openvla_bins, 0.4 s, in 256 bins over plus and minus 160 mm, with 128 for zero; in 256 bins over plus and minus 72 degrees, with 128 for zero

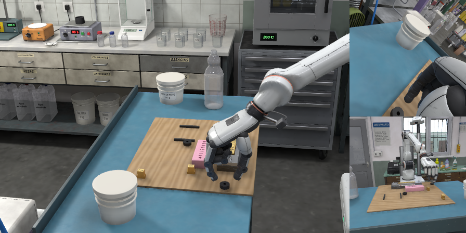R 147 167 1381, 0 90 43, -100 3 -6, 26, tips 22 34 175, 22 99 177, 9 62 104, -14 57 92, -30 55 84. Base. Camera 795, -4 -90 -43

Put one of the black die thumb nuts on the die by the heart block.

125 136 130 128 128 128 42 127 120 131 126 137 131 128 128 132 128 128 132 128 128 130 128 128 128
